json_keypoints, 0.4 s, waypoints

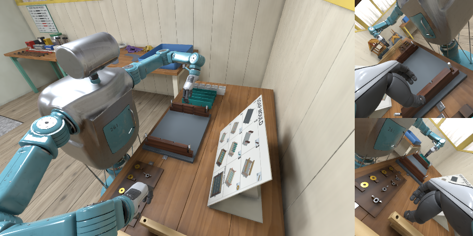R 467 -298 131, 0 3 -100, -1 100 3, 30, tips 15 24 124, 21 70 125, 4 70 125. L 395 347 130, -3 4 -100, 5 100 4, 45, tips 15 -17 125, 21 -76 125, 4 -77 125. Base. Camera 688 -450 660, -33 70 -63, 92 38 -7
{"right": {"points": [466.4, -301.8, 250.9, 467.2, -323.2, 130.2, 466.6, -272.9, 131.8], "thumb": [15.2, 24.3, 124.5], "index": [20.9, 69.7, 125.0], "middle": [4.3, 69.6, 125.1]}, "left": {"points": [398.6, 341.5, 249.5, 397.1, 379.0, 131.0, 393.9, 314.3, 128.3], "thumb": [15.2, -16.8, 124.7], "index": [20.8, -76.5, 125.1], "middle": [4.1, -76.7, 125.5]}, "base": [0.0, 0.0, 0.000]}

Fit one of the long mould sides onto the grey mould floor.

{"right": {"points": [483.6, -375.5, 222.3, 484.0, -398.4, 101.8, 483.5, -347.7, 102.8], "thumb": [15.1, 24.1, 124.3], "index": [21.4, 69.8, 125.1], "middle": [3.8, 69.8, 125.2]}, "left": {"points": [398.8, 341.1, 249.7, 397.2, 379.4, 131.4, 393.8, 314.0, 128.4], "thumb": [15.3, -16.9, 124.7], "index": [20.9, -76.3, 125.1], "middle": [4.1, -76.9, 125.1]}, "base": [0.0, -0.1, 0.000]}
